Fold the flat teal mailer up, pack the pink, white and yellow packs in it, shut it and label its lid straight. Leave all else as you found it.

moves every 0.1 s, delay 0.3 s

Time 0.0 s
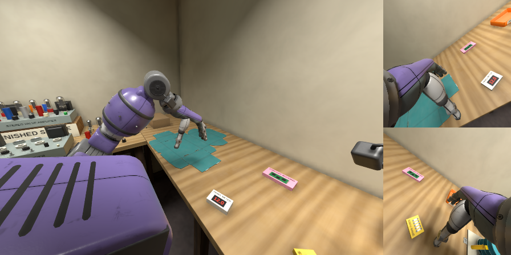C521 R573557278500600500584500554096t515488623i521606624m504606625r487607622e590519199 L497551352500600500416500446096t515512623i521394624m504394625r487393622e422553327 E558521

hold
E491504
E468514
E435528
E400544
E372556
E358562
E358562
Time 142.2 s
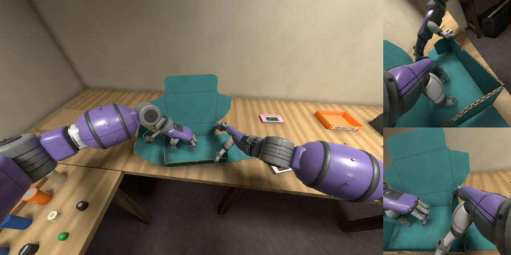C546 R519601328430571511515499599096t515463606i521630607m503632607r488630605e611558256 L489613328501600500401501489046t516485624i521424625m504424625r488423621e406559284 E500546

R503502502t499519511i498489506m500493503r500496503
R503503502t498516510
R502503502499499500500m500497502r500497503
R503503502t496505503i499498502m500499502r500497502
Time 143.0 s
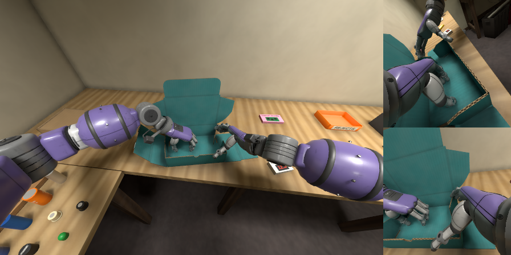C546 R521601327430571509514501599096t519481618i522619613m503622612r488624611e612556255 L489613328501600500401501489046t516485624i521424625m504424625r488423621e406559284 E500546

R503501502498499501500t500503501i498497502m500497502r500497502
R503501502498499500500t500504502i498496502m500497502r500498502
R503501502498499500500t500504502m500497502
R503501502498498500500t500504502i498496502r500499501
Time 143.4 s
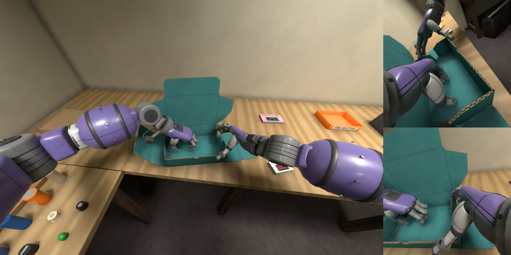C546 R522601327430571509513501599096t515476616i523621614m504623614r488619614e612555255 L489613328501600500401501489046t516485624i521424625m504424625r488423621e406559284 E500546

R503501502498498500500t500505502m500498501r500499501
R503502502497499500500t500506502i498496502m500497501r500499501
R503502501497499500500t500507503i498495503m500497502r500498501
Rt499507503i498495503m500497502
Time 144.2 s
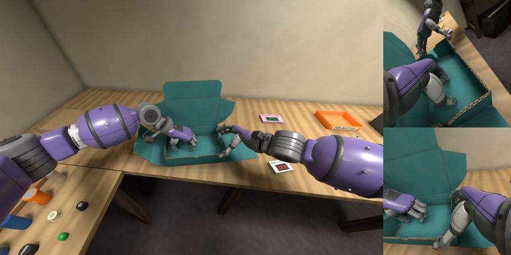C546 R524600327429571504510504599096t516485620i522614618m503617617r488615617e614552255 L489613328501600500401501489046t516485624i521424625m504424625r488423621e406559284 E500546

R500502501t499509503i498494503
Rt499510502i498493503m500495502
Rt499512502i498492503m501494502r499498501
Rt499514502i498492503m501493503r499497501
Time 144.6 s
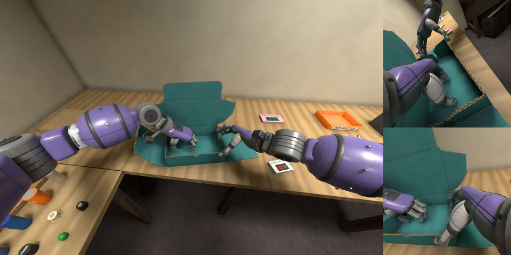C546 R525600327429571503510505599096t516490622i523611620m504615619r488612618e614551255 L489613328501600500401501489046t516485624i521424625m504424625r488423621e406559284 E500546

Rt499515502i498493502m501493503r500497501
Rt500520503i498488504m501488505r500496502
Rt500518504i498491504r500494502
Rt500509503i498498502m502493503r500494501 L500506499
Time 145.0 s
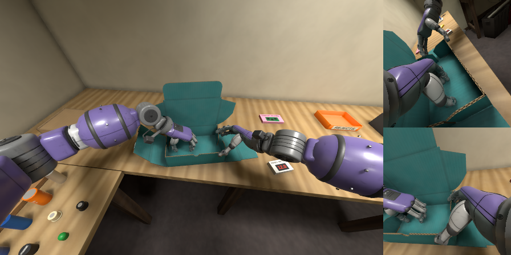C546 R525600327429571503510505599096t516493623i522604623m503612620r487610620e614551254 L489613328501600500401501489046t516485624i521424625m504424625r488423621e406559284 E500546

R499503504t499501502i499504500m501498502 L503494499
R499503503t499497500r500497500 L505476500
R499503501t499500500i499500499m500495500r500495500 L505457501t500499500i501500500
Rt500500499i499500499r500493500 L500448500t500503500i501498500m500499500
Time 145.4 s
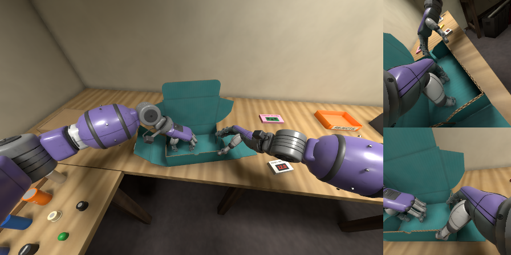C546 R525600326429571502509506599083t516501626i521596627m504603625r487604622e614551254 L488613328501600500401501489045t515484624i520424625m504424625r488423621e406559284 E500546

Rt500499500m501496500 L496448499500500499500t500503500i500498500
L486454498500500497500t500505500i500496500m500497500r500497500e485478497
Rr500498500 L472464496500500493500t500503500
Rr500499500 L458479494501500489500
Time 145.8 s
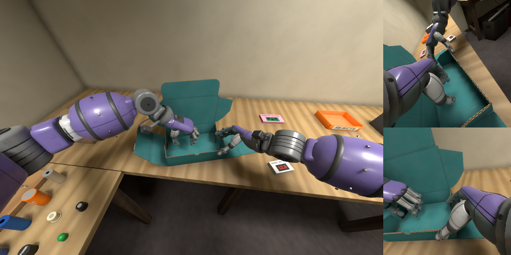C546 R525601327429571503509506599085t515498625i522597626m503601625r488597622e614551254 L490599328501600500401501489042t515481624i521425625m504424625r488423621e405553285 E500546

Rt500500499 L449490493501501486500
Ri499502499 L445498493501501485500
L444500493501500485500
L445501492501500485500
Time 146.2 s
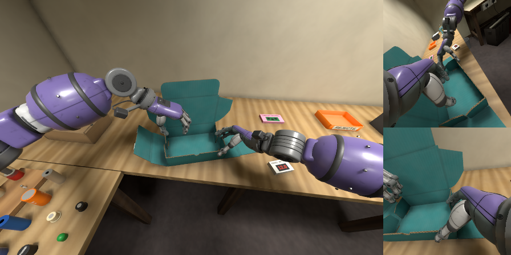C546 R525601326429571503509506599088t515496625i522597626m504601625r488594622e614551254 L480583326510599501401510489049t515485624i521421625m504421625r488420621e395547279 E500546

L445500492501501485500e478495461
L446502493501501485500
L446503493501500485500
L454514493501500488500
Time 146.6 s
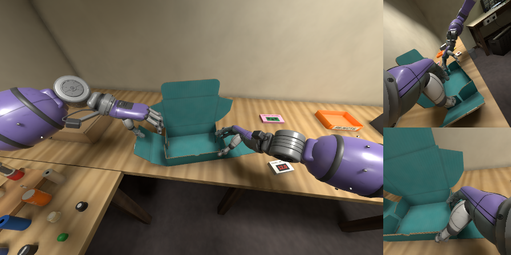C546 R525601326429571503509506599089t515495624i522597626m504601625r488594622e614551254 L458582323531595503406531490049t515485624i521421625m504421625r488420621e382549260 E500546

Rm500498500 L471531496501500492500
L491542499500501496500
L506540501
L516525502e506510507
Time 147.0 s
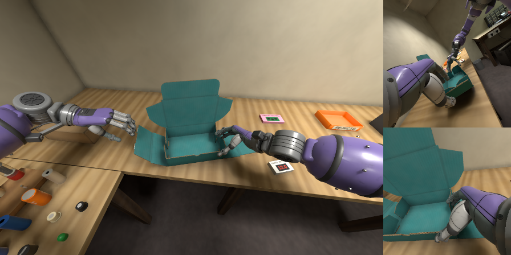C546 R525601327429571503509505599089t515495624i522597625m504601625r488594622e614551254 L437583320550587505414550491049t515485624i521421625m504421625r488420621e376547249 E500546

L522504502500500501500
Rt500502500i499499500m501498500r500498500 L527488503500500502500
Rt500495499i500506499m500503500r500510500 L529483503500500502500
Rt501502500i500499500m500499500r500499500 L531483504500500502500
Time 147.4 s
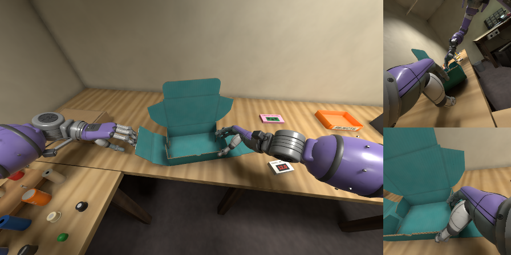C546 R525601327429571503509506599089t515495624i522598625m503600625r488594622e614551254 L438597320553584505416554492049t515485624i521421625m504421625r488420621e379554250 E500546

Rt501495499i500505499m500509499r500510499 L530484504500500502500
Rt501497500i500502500m500503500r500505500 L530488504500500503500
Rt501491498i500507498m500507499r500511499 L532495505499500504500
Rt500495499i500504499r500505499 L534501505499500505500e510502518
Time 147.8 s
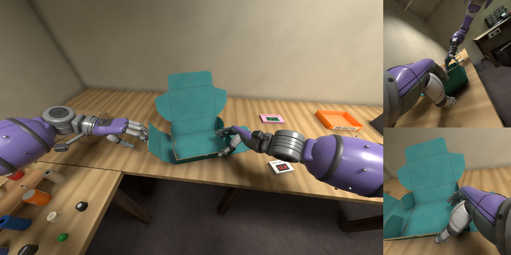C546 R524601327429571502509506599092t514493624i521601625m504600625r488599622e614551254 L449592322551586505415551492049t515485624i521421625m504421625r488420621e380553253 E500546

L534504505500500505500e511501520
Rm500501500 L531507505500500504500
L528514505500500503500m499499500
L522517505500499505500
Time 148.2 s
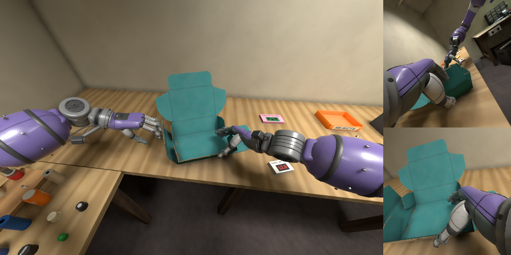C546 R524601327429571502509506599096t515486622i521606623m504607624r487608621e614551254 L462589323546588504412547491049t515485624i521421625m504421625r488420621e383554259 E500546

L518519505499500508500
L513515505499500513500
L510511504498500517500m500499501
L507507503498500520500
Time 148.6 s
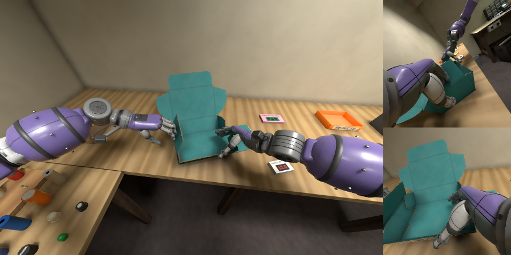C546 R524601327429571502509506599096t515486622i521607623m504608624r487609621e614551254 L473594325541591504409541491050t515485624i521421625m504421625r488420621e388556266 E500546

L506507502498500521500m501499501
L505508502498500521500
L504508503498500520500
L503509503498500521500e520487523
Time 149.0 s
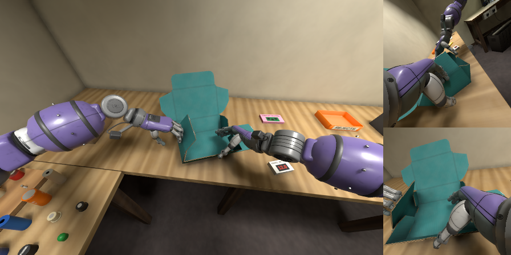C546 R524601327429571502509506599096t515486622i521607623m504608624r487609621e614551254 L477599327521598502403521491050t515485624i521421625m503420626r488420621e393554273 E500546

L503509503498500521500e522487522
L503508502498500519500m500500499e523489521
L502508501498500518500
L501506501499500513500
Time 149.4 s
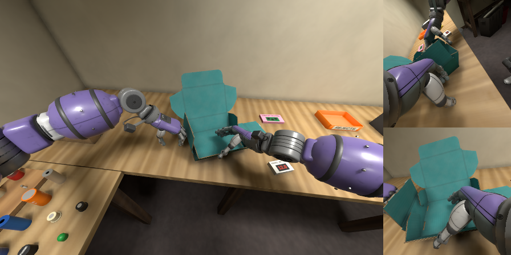C546 R524601326429571502509506599096t515486622i521607623m504608624r487609621e614551254 L477602328492600499401492490050t515485624i521421625m504420626r488420621e400549282 E500546

L501502501500500507500
hold
hold
hold
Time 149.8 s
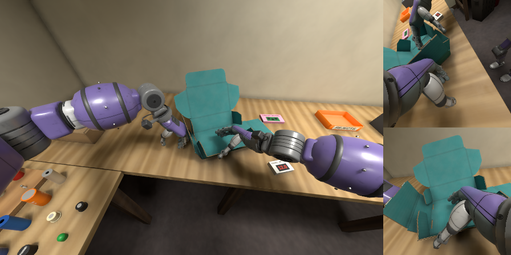C546 R524601326429571502509506599096t515486622i521607623m504608624r487609621e614551254 L477605328468595496406468491050t515485624i521421625m504420625r488420621e409545290 E500546

hold
R500500499
R500500498
hold
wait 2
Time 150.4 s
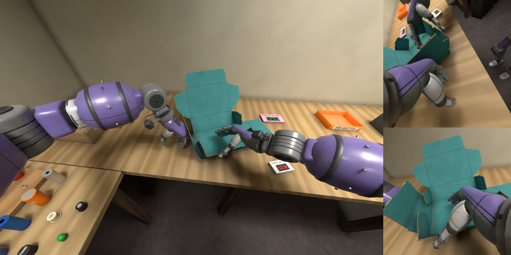C546 R524601326429571502509506599096t515486622i521607623m504608624r487609621e614551254 L477605328466594496406466491050t515485624i521421625m504420625r488420621e409545290 E500546

R502494500t500506502i500496502m500495501r500495501 L491492497t500499500i500501500r500503500
R503486500t500512502i500490502m500489501r500489501 L482483494t500492500i500504500m500502500
R504478499t500512502i500490502m500489501r500489501 L477471491500500497500t501483498i500509499m500505500r500502500
R504477498500499500500t500509500i500490500m500488500r500488500 L478464489500500495500t502476495i499514498m500508499
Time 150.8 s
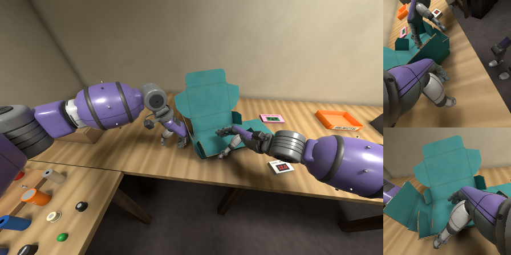C546 R524601326429571502509506599096t515486622i521607623m504608624r487608621e614551254 L477605328466594496406466491050t515485624i521421625m504420625r488420621e409545290 E500546

R505477498501498497500t500509500i500489500m500488500r500488500 L482457488501500492500t500506500i500498500m500501500
R506482496502497494500t500511500i500489500m500488500r500488500 L486454488501499490500t499514502
R505489495503496492500t500511500i500489500m500488500r500488500 L488454489501499488500e476484479
R505496494503496491500t500510500i500489500m500488500r500488500 L488456491501499487500
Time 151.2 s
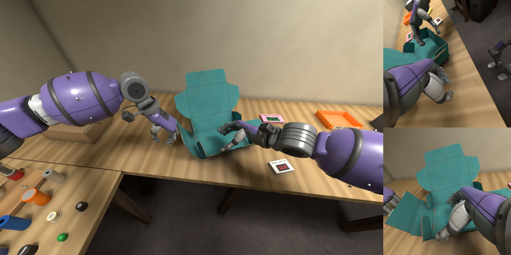C546 R526592326430571502509506599078t515500625i521593626m504593625r488593622e615547253 L468593325471596497405471491022t516466622i521432624m504426625r488423621e401541285 E500546

R504500494503495490500t500510500i500489500m500488500r500488500 L488466498501499485500
R504501494503495490500t500510500i500489500m500495500r500495500 L487477506501499484500
R504501495503495490500t500509500i500494500m500495500r500495500 L487485511501499485500
R504500495503496490500t500502499i500497499 L489491511501499487500
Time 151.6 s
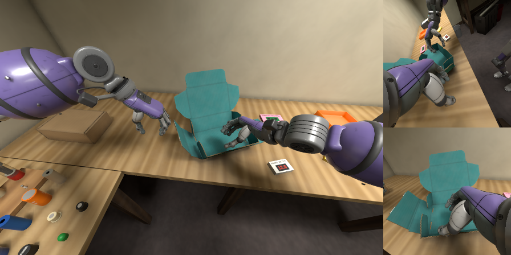C546 R529589324438579502504501600049t515513625i521578626m504577625r488577622e617544252 L464575321488599499401488489044t515483624i521424625m504424625r488423621e390535276 E500546

R504500495504496490500t501515496i499489497m500492498r500497500 L494496506
R504501494504496490500t500501500i500499500m500499500 L497499502500500497500
R504501493503495490500t501511498i500495499m500498499
R504501494503495490500t500495502i500505502m500502501
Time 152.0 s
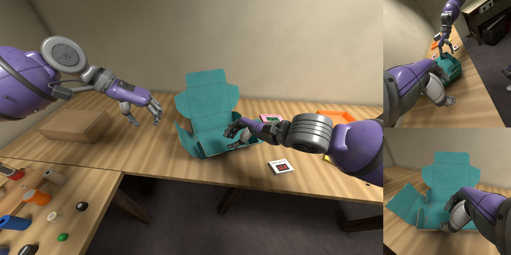C546 R531589321450587502497496600032t515522624i521570625m504570625r488571622e617543251 L460569324508600501401508488044t515483624i521424625m504424625r488423621e385536270 E500546

R504500494503495490500i500503501e501494501
R504501494503496490500
R504500494503496490500i500501500
R504501494503495491500
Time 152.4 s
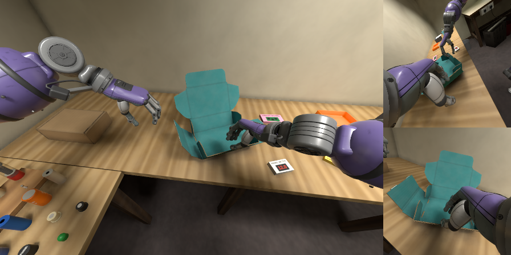C546 R533590319462593503490492599024t515528624i521567625m504568625r488570622e617542251 L459569324509600501401509488044t515483624i521424625m504424625r488423621e385537269 E500546

R503501495503495491500
R503502495503495490500
R501503496503496490500
R500505498503496490500
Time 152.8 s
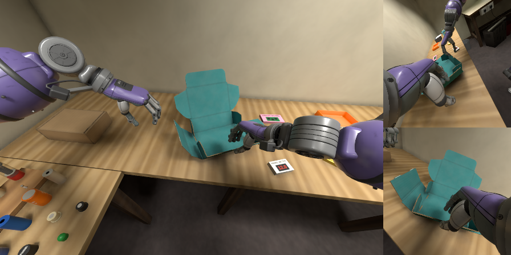C546 R535590316475597506482490598030t515524625i521569626m504569625r488570622e617540252 L459569324509600501401509488044t515483624i521424625m504424625r488423621e385537269 E500546

R499505499503496491500
R499505499503496492500
R499504499502497494500
R499504500502498496500
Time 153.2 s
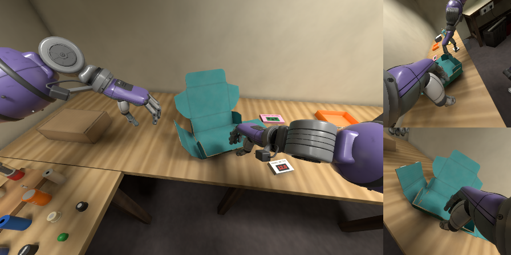C546 R536592315488599509475489596030t515524625i521569626m504569625r488570622e616541254 L459569324509600501401509488044t515483624i521424625m504424625r488423621e385537269 E500546

R500502500501499497500
hold
hold
hold
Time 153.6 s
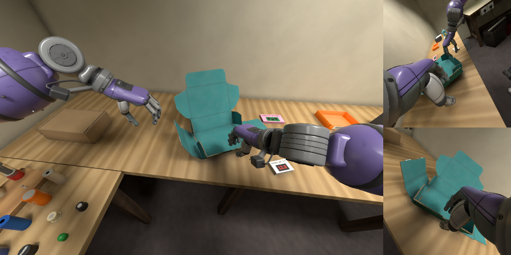C546 R536593315496599512470487595030t515524625i521569626m504569625r488570622e615543256 L460569324509600501401509488044t515483624i521424625m504424625r488423621e385537269 E500546

R498508503501500501500
R496515507502500501500t500502500i500499500r500498500
R496521509i500498500m500498500
R496520509
R497519508
